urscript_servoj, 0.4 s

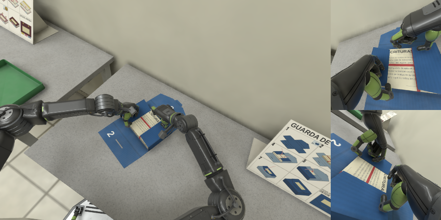R joints 81 63 -78 96 99 -46 -17, 552 -245 40, 16 15 -98, 70 68 22, 31, tips 14 15 107, 16 79 108, 6 44 74, -10 40 66, -22 39 60. L joints 90 6 -87 77 -108 64 -114, 529 -130 30, -21 -27 -94, -95 26 14, 26, tips 16 -18 106, 17 -73 106, 6 -44 75, -10 -40 66, -21 -39 60. Torso joints 313. Base. Camera 144 -224 751, 55 -6 -83, 11 -98 14
servoj([1.4149, 1.0984, -1.3697, 1.6682, 1.7282, -0.8000, -0.2992]) # right
rq_move(173) # right
set_thumb([0.014, 0.015, 0.107]) # right
set_index([0.016, 0.079, 0.108]) # right
set_middle([0.006, 0.044, 0.074]) # right
set_ring([-0.010, 0.040, 0.066]) # right
set_little([-0.022, 0.039, 0.060]) # right
servoj([1.5631, 0.1109, -1.5161, 1.3471, -1.8871, 1.1125, -1.9880]) # left
rq_move(186) # left
set_thumb([0.016, -0.018, 0.106]) # left
set_index([0.017, -0.073, 0.106]) # left
set_middle([0.006, -0.044, 0.075]) # left
set_ring([-0.010, -0.040, 0.066]) # left
set_little([-0.021, -0.039, 0.060]) # left
set_torso([0.313])
set_base([0.000, 0.000, 0.0000])

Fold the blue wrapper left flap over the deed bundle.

servoj([1.4279, 1.0869, -1.3539, 1.6577, 1.7460, -0.8238, -0.3101]) # right
rq_move(143) # right
set_thumb([0.012, 0.006, 0.117]) # right
set_index([0.015, 0.084, 0.116]) # right
set_little([-0.021, 0.039, 0.060]) # right
servoj([1.5554, 0.1046, -1.5198, 1.3303, -1.8766, 1.1156, -1.9992]) # left
rq_move(175) # left
set_thumb([0.016, -0.017, 0.106]) # left
set_index([0.015, -0.083, 0.110]) # left
set_middle([0.006, -0.044, 0.074]) # left
set_base([0.000, 0.000, 0.0001])
